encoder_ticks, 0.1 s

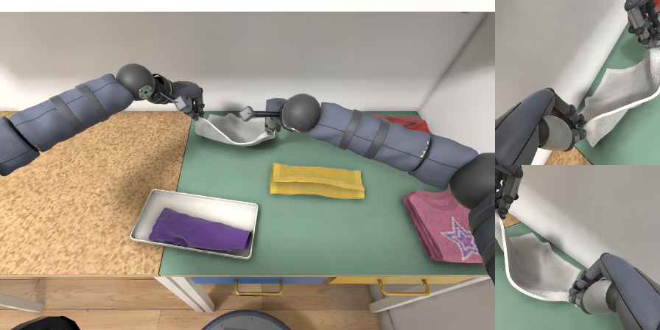R joints 70 25 -80 95 -149 66 -111, 625 -12 932, 17 12 -98, 97 15 19, 0, tips 14 42 125, 19 50 125, 4 52 126, -13 47 122, -28 49 109. L joints 68 48 -72 90 63 -46 15, 655 199 941, 15 -5 -99, -86 48 -16, 0, tips 15 -42 124, 23 -52 126, 4 -45 124, -13 -47 122, -28 -49 109. Torso joints 697. Base. Head 5 52. Camera 126 6 1401, 61 5 -79, 9 -100 0
2844,2332,1134,3132,351,2796,786,0,14,42,125,19,50,125,4,52,126,-13,47,122,-28,49,109,2825,2592,1227,3071,2770,1520,2216,0,15,-42,124,23,-52,126,4,-45,124,-13,-47,122,-28,-49,109,697,0,0,2048,2104,2639

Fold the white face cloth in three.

2849,2324,1154,3134,325,2801,793,0,18,64,115,19,37,120,5,46,123,-13,48,122,-28,49,109,2810,2626,1253,3105,2732,1544,2299,0,17,-62,115,20,-38,120,5,-43,123,-13,-48,122,-28,-49,109,697,0,0,2048,2104,2639
